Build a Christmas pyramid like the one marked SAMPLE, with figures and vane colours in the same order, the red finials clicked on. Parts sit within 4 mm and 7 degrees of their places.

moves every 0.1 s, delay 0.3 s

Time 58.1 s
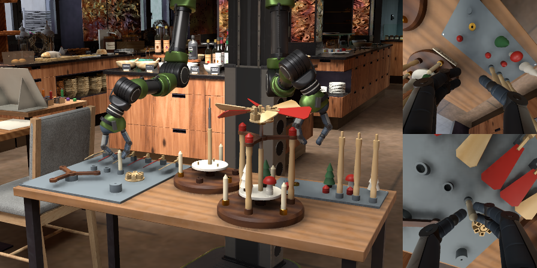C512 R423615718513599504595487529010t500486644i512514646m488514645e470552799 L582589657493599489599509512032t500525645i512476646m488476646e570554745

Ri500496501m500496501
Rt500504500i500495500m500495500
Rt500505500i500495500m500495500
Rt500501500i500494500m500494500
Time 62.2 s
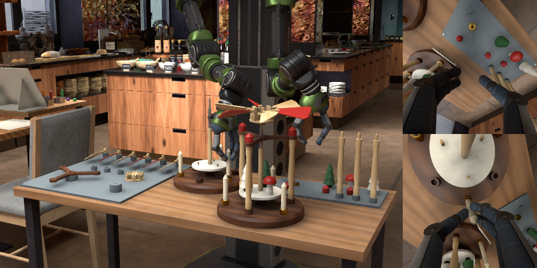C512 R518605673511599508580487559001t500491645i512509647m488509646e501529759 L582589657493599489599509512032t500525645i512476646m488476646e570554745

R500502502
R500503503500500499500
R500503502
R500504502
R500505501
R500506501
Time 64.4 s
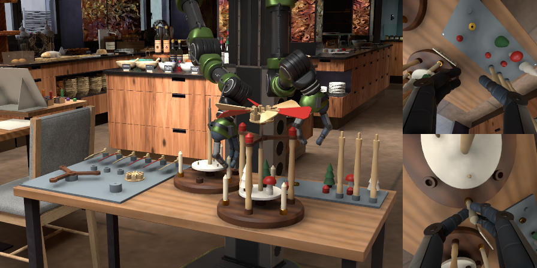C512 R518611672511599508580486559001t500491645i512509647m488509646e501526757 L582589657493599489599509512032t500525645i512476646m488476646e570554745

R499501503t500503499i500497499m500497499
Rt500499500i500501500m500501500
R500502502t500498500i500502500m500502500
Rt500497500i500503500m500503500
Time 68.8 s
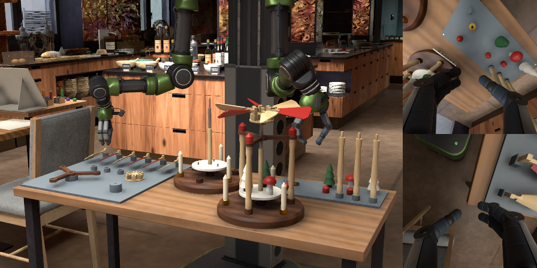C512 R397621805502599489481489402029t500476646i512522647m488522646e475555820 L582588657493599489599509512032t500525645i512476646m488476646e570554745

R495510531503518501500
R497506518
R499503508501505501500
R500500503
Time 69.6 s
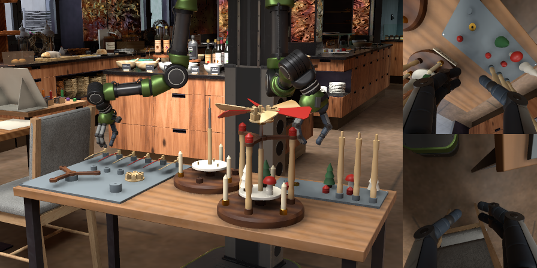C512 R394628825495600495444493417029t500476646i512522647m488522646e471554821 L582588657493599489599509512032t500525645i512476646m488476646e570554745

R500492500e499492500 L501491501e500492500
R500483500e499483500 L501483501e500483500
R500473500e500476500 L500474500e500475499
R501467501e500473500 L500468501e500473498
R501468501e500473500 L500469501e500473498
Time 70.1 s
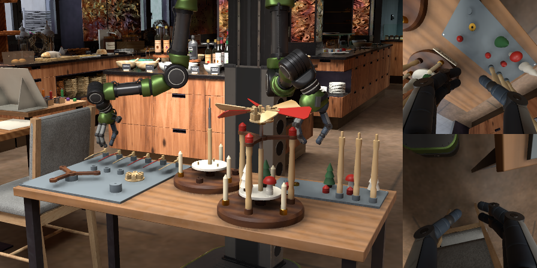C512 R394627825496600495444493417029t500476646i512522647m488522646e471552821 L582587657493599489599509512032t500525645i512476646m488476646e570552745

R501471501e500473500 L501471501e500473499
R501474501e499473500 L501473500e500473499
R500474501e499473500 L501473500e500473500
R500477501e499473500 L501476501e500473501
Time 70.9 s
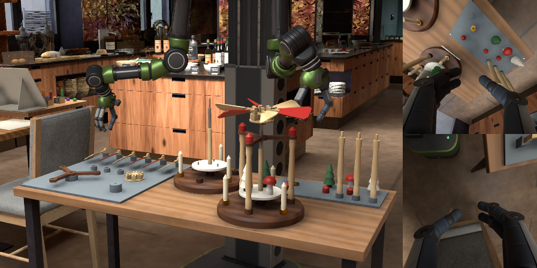C512 R394609825496600495444493417029t500476646i512522647m488522646e471537821 L582569657493599489599509512032t500525645i512476646m488476646e570537745

hold
B500500501
B502501507
B504502519
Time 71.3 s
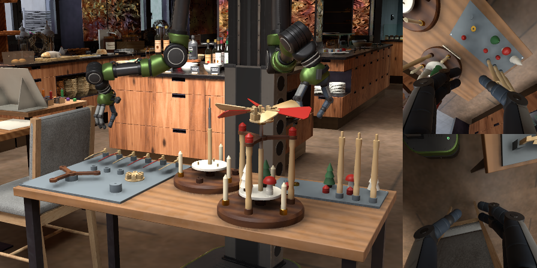C512 R394607825496600495444493417029t500476646i512522647m488522646e471533821 L582568657493599489599509512032t500525645i512476646m488476646e570533745

B507504532
B509506544
R501499499 B512507554
B514508562
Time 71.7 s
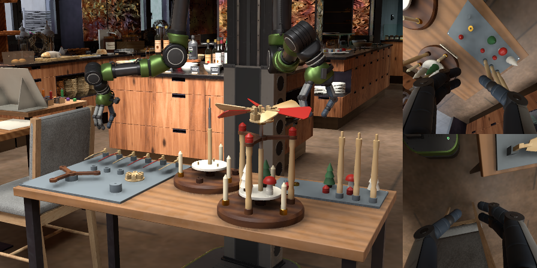C512 R393607818496600494447493415029t500476646i512522647m488522646e470533818 L587567658493599488598508516032t500525645i512476646m488476646e571533745

B515509569
B515509573
B516510575
B516510575
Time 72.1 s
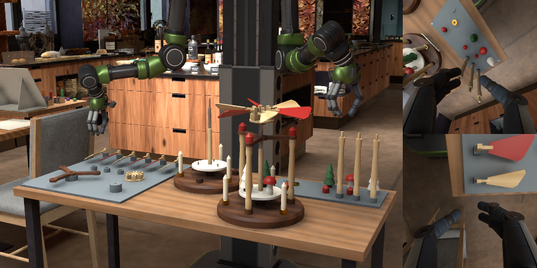C512 R392607787497600494463493407029t500476646i512522647m488522646e468533802 L611567662495599487594509532032t500525645i512476646m488476646e580533745

B515509572
B514509567
B513508560
B511506552
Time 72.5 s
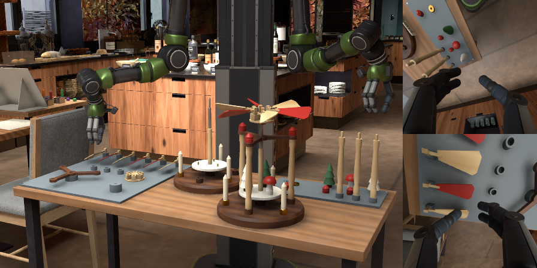C512 R401607742498600494487493401029t500476646i512522647m488522646e472533773 L645567677499599487583509555032t500525645i512476646m488476646e594533749

B508505541
R499500502 B506504529
B504502516
hold
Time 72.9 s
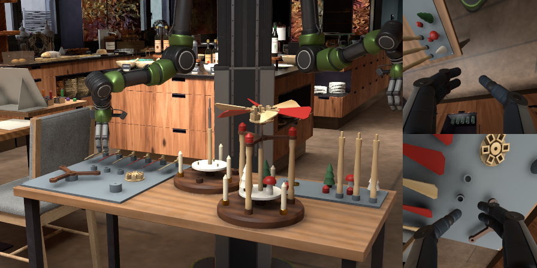C512 R412607717499600493502493400029t500476646i512522647m488522646e476533760 L662568688500599487574509567032t500525645i512476646m488476646e601533753

hold
hold
hold
hold
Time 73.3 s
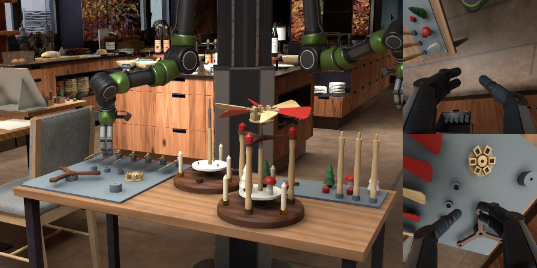C512 R415607711500600493506493400029t500476646i512522647m488522646e479533754 L667567692501599486571509570032t500525645i512476646m488476646e603533754

hold
L497504496
L492509491500500501500
L485518483501499501500
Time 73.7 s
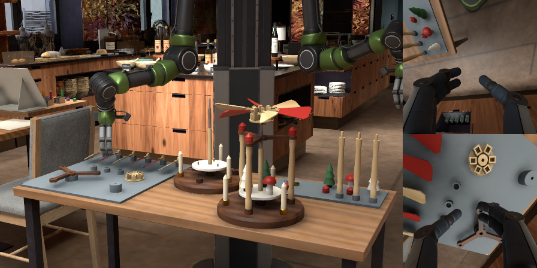C512 R415607711500600493506493400029t500476646i512522647m488522646e479533754 L666567692501599487571509570032t500525645i512476646m488476646e603533754

L479525476501499502500
L471534469502499502500
L464540463502499503500
L459544460502499502500
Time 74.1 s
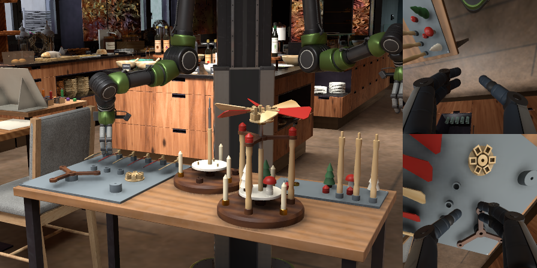C512 R415607711500600493506493400029t500476646i512522647m488522646e479533754 L663571689500599487571509570032t500525645i512476646m488476646e603533753

L457545458502499502500
L456545457501499502500
L458543457500498502500
L462539462500498502500
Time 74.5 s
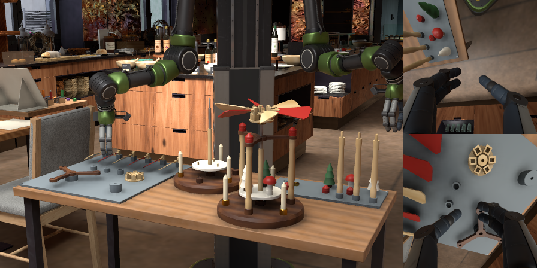C512 R415607711500600493506493400029t500476646i512522647m488522646e479533754 L652585676498599490570508571032t500525645i512476646m488476646e604533748

L468536470500498502500
L477530480
L486524489
L493515496
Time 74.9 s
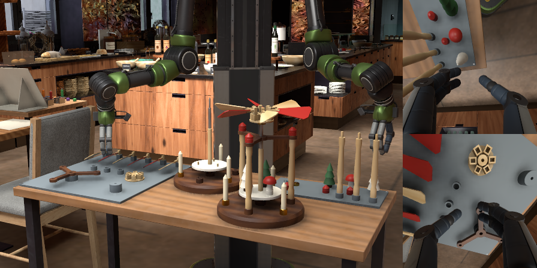C512 R415607711500600493506493400029t500476646i512522647m488522646e479533754 L638599662497600492568508573032t500525645i512476646m488476646e604530738

hold
hold
hold
hold
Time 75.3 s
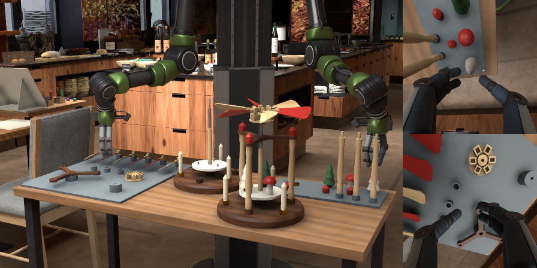C512 R415607711500600493506493400029t500476646i512522647m488522646e479533754 L633607658496600492568509573032t500525645i512476646m488476646e604528732

hold
hold
L502499501
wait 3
L500500501
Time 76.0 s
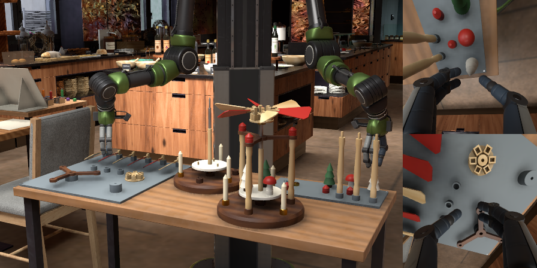C512 R415607711500600493506493400029t500476646i512522647m488522646e479533754 L633607658496600491568509573032t500525645i512476646m488476646e604528731

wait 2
L500506502
L500514502
L499520502500500501500
L499522502
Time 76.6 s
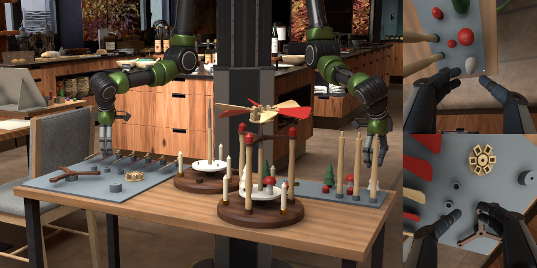C512 R415607711500600493506493400029t500476646i512522647m488522646e479533754 L633608658496600491568509573032t500525645i512476646m488476646e604528731

L500521502
L500517501
L500511501
hold
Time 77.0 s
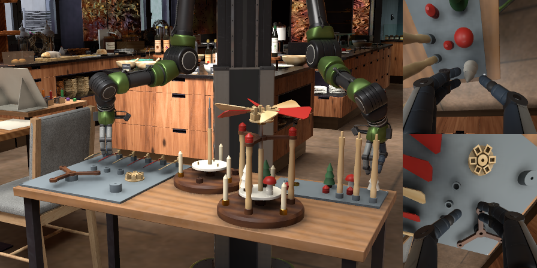C512 R415607711500600493506493400029t500476646i512522647m488522646e479533754 L633615658495600492568510573032t500525645i512476646m488476646e605527729

hold
Lt500497500i500504500m500504500
Lt500489500i500512500m500512500
hold
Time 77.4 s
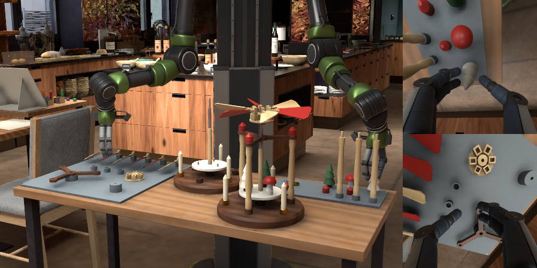C512 R415607711500600493506493400029t500476646i512522647m488522646e479533754 L633618658495599491568510573032t500525645i512476646m488476646e605527728

Lt500495500i500503500m500501500
Lt500496499i500504499m500504499
Lt500491496i500507497m500508497
Lt500486494i500512495m500513495
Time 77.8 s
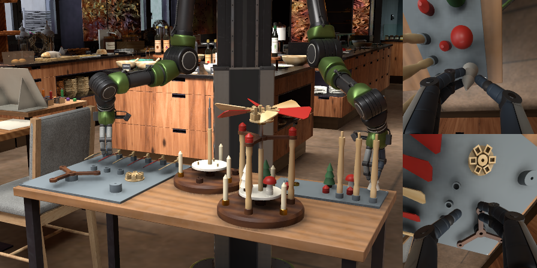C512 R415607711500600493506493400029t500476646i512522647m488522646e479533754 L633618658495599491568510573014t500516645i512485647m488485647e605527728

hold
Lt500488495i500511496m500512496
hold
hold
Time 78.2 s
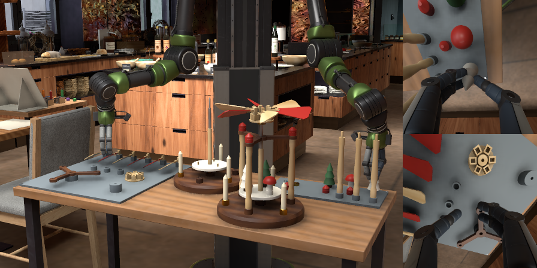C512 R415607711500600493506493400029t500476646i512522647m488522646e479533754 L633618658495599491568510573010t500513644i512487646m488486646e605527728

L500492501m500512495
L501482500
L504466496499501499500
L509452492497502497500
L516437485495504495500
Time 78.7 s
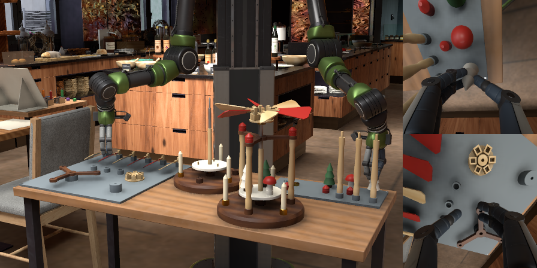C512 R415607711500600493506493400029t500476646i512522647m488522646e479533754 L633617658495599491568510573009t500513644i512487646m488487646e605527728

L520427480493505494500
L515420472489505494500
L506418467485504494500
L491420462481503495500
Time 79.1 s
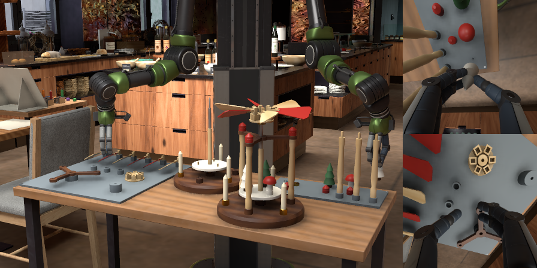C512 R415607711500600493506493400029t500476646i512522647m488522646e479533754 L636600655498599488570510571009t500513644i512487646m488487646e605528732

L479422460478502497500
L467426460475501500500
L458429461474501502500
L448435465474500505500
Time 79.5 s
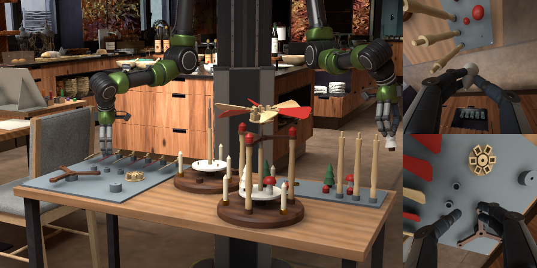C512 R415607711500600493506493400029t500476646i512522647m488522646e479533754 L638577645503596474574516566009t500513644i512487646m488487646e604528732

L441440469475500508500
L433447474476499512500
L428453478477498515500
L422460484479497519500
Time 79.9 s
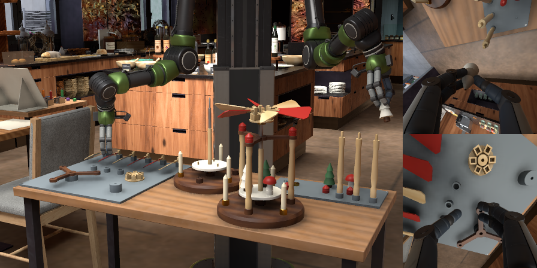C512 R415607711500600493506493400029t500476646i512522647m488522646e479533754 L625553631502585448574534558009t500513644i512487646m488487646e601528731

L418465489481496522500
L414472495485495525500
L412477500489495526500
L411483505493494528500
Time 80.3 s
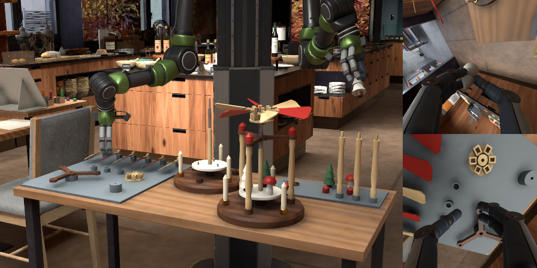C512 R415607711500600493506493400029t500476646i512522647m488522646e479533754 L602537622492568427565559548009t500513644i512487646m488487646e596528731

L410489509497494528500
L410495514502494528500
L411500519507494528500
L412506524511493526500
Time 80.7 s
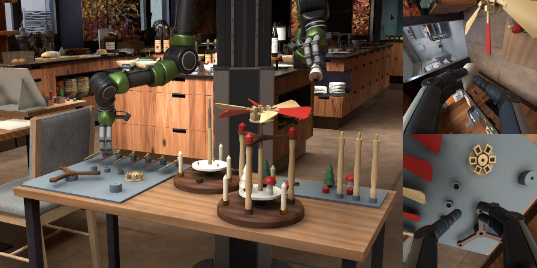C512 R415607711500600493506493400029t500476646i512522647m488522646e479533754 L572528621480552417542581541009t500513644i512487646m488487646e591529732

L414512528515493524500
L417520533519492521500
L421525538522492518500
L427532544525492514500
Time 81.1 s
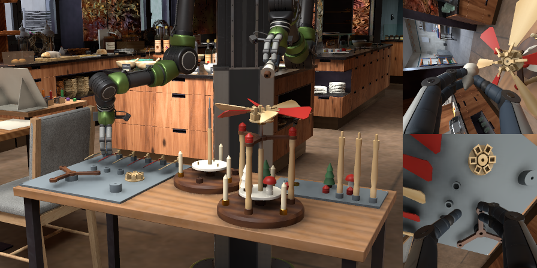C512 R415607711500600493506493400029t500476646i512522647m488522646e479533754 L539528627471549418509587549009t500513644i512487646m488487646e583528732

L434538549527491510500
L442544554530490506500t500489496m500513494
L450549558531490502500
L459553561532490497500
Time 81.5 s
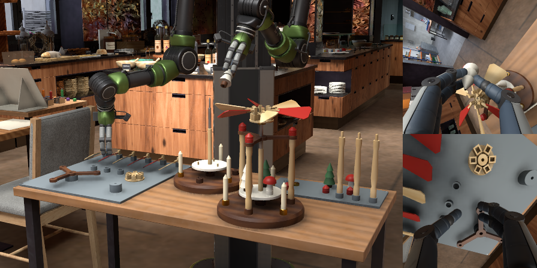C512 R415607711500600493506493400029t500476646i512522647m488522646e479533754 L512536639468562429487572569009t500513644i512487646m488487646e575526732

L468555563532490493500
L476557565530492489500
L484560566528495486500
L493564562524500484500
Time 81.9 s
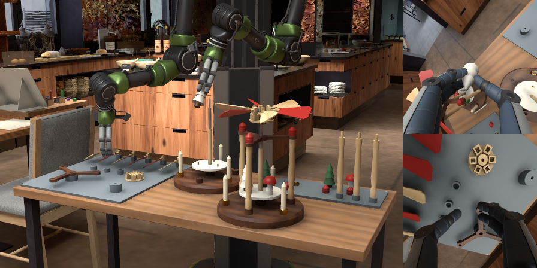C512 R415607711500600493506493400029t500476646i512522647m488522646e479533754 L497551656473581447477548585009t500514644i512488646m488487646e570525732

L501567556520504484500
L508566546515508486500
L511560535511509489500
L510548523507507493500
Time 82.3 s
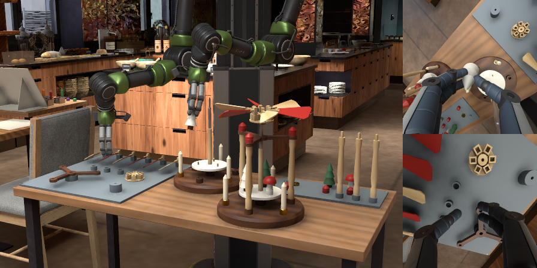C512 R415607711500600493506493400029t500476646i512522647m488522646e479533754 L490574680492597478477520595009t500514644i512488646m488487646e563523733

L508536514504505496500
L505521508
hold
hold
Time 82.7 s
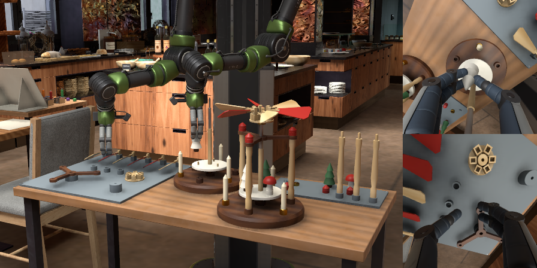C512 R415607711500600493506493400029t500476646i512522647m488522646e479533754 L493592691502599490486511599009t500514644i512488646m488487646e561522733

hold
hold
L501500501499500501500
L502502502498500503500
